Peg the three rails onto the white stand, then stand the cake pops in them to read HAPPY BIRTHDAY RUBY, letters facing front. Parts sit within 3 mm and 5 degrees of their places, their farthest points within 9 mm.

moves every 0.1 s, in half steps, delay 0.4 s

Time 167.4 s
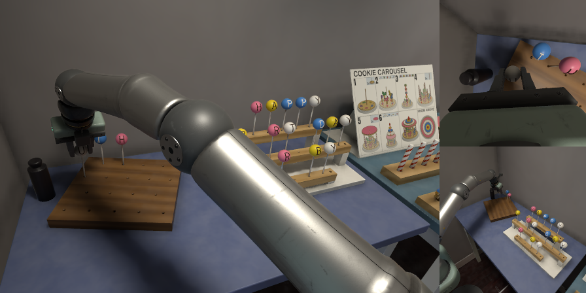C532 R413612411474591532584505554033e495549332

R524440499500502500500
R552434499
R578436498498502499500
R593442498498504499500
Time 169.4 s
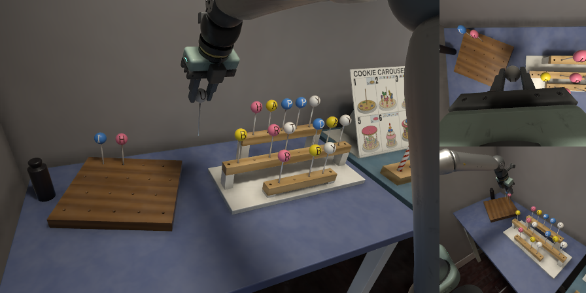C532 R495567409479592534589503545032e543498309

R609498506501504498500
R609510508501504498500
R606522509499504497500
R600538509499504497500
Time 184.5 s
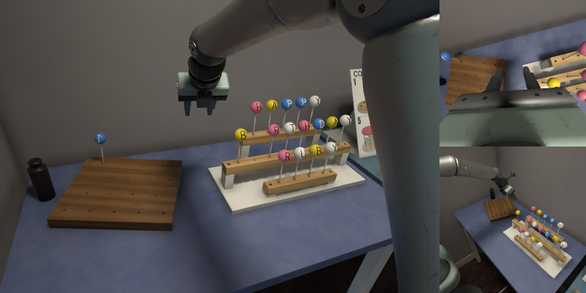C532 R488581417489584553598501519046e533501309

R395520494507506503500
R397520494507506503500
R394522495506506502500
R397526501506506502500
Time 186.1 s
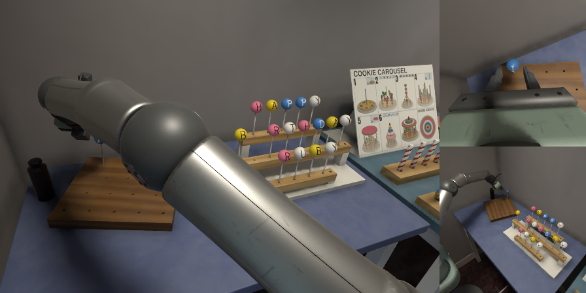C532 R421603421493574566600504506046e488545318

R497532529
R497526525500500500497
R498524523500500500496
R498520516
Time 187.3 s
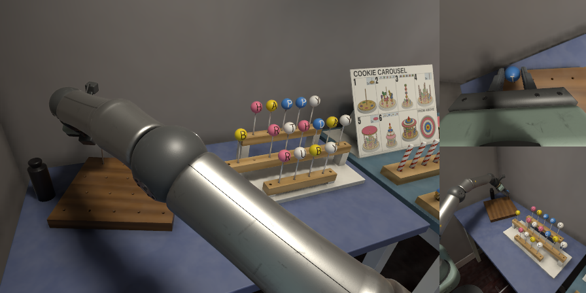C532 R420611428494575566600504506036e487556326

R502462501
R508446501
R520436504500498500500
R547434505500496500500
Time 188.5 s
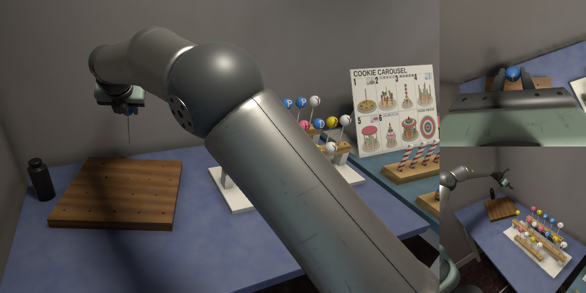C532 R444588431489574566599504512032e501529320

R606480509499490497500
R606484505499492497500
R603486499501492498500
R606486492501490498500
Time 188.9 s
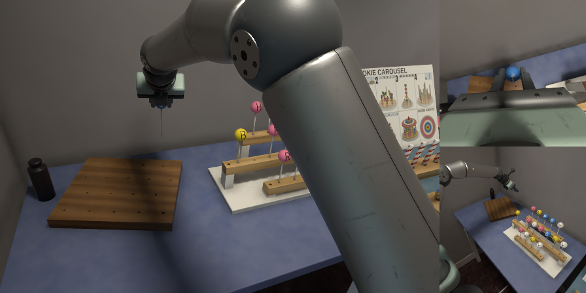C532 R467582433485574565598503519032e516515319

R606488486498492499500
R603490478498492499500
R600494468500492500500
R601502462500492500500
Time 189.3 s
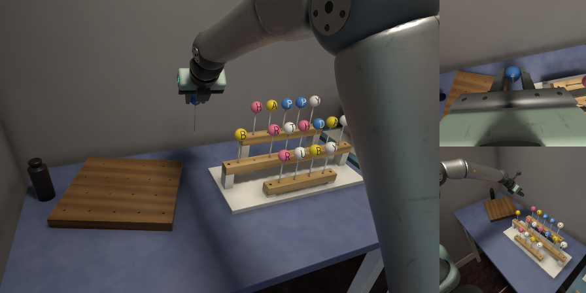C532 R490578433482574565597501526032e532505317

R596510458499494497500
R581524463499496497500
R561538470500496500500
R536546484500496500500
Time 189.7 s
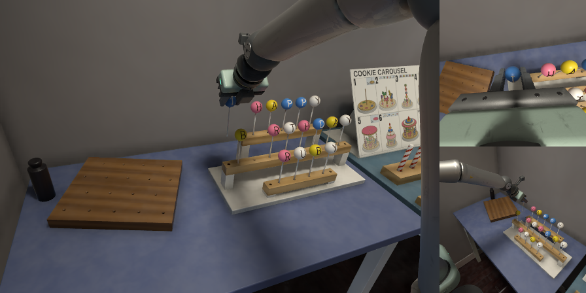C532 R513577428478574563595501532032e549498312

R516542493
R503526497
R501512498
hold
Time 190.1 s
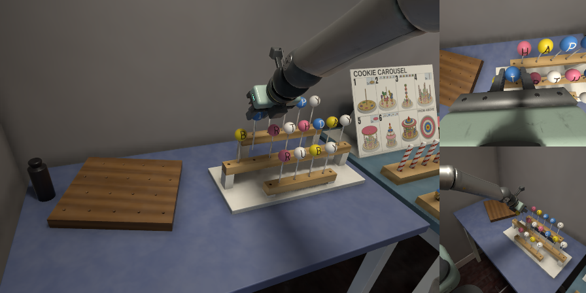C532 R528582420477575562594500535032e561495306

hold
hold
R499506502
R497514501501500498500
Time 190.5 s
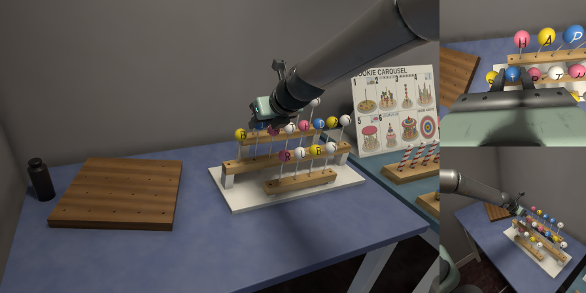C532 R531588419476575562593500536032e563496308

R498518499
R499520497
R501526498
R500526500
R500516500
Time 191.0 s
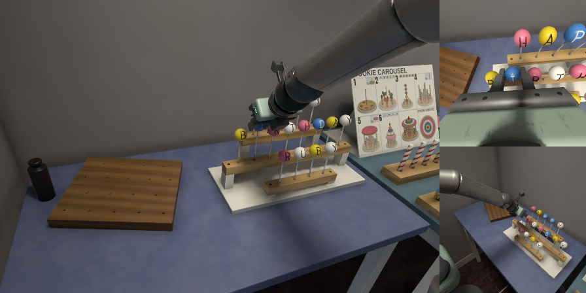C532 R530590420477575562593500536032e562496309

hold
hold
R500504500500500500506
hold
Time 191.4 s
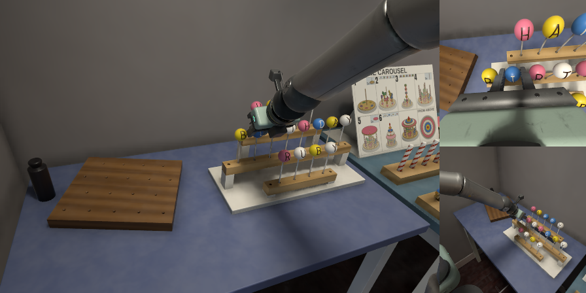C532 R530595419477575562593499536032e563497312

hold
hold
R501496498
R503480493
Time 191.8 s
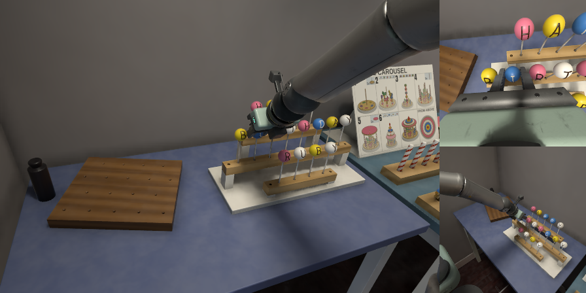C532 R530595419477574563593499536032e563498312

R508460486498500499500
R512438479494500498500
R518428477488500498540
R531430480482500495540
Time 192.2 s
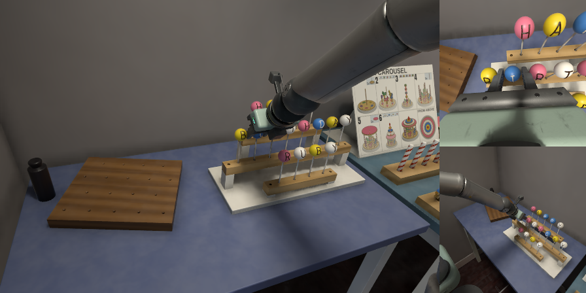C532 R530595419477574563593499536038e563498312

R546438488478500491540
R557442492474500490535
R561444492474500490500
R550452492481500493500
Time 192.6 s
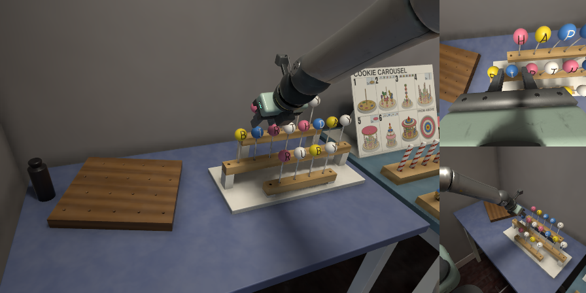C532 R533583415478577559593500536044e562494303

R534466494489500496500
R517482496494500498500
R506494500
hold
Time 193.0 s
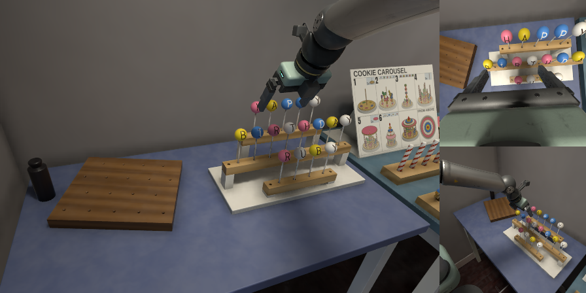C532 R544569413483588544593500536110e563493300

hold
hold
hold
hold
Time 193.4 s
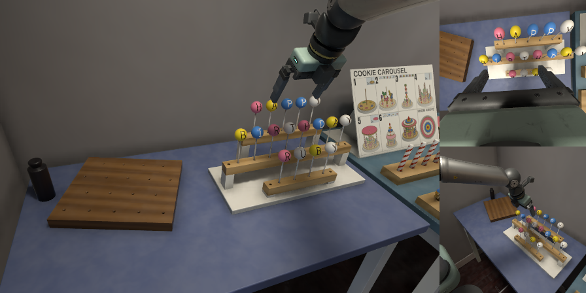C532 R549564412485591539593500536110e563493300

hold
hold
hold
hold
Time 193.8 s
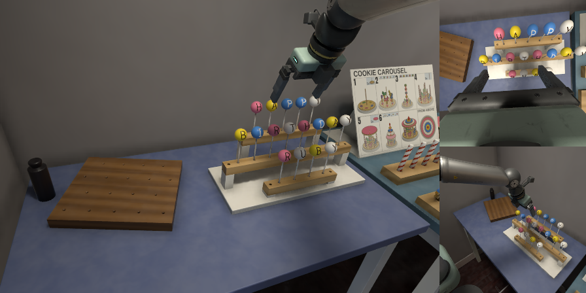C532 R549564412485591539593500536110e563493300

hold
hold
hold
hold
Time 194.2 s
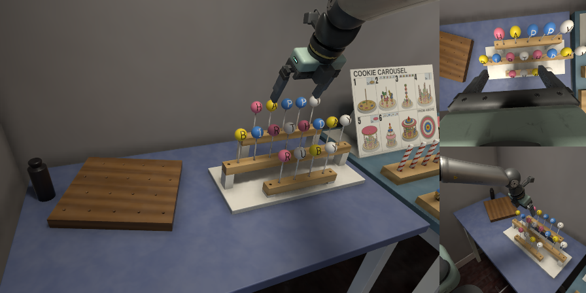C532 R549564412485591539593500536110e563493300

done
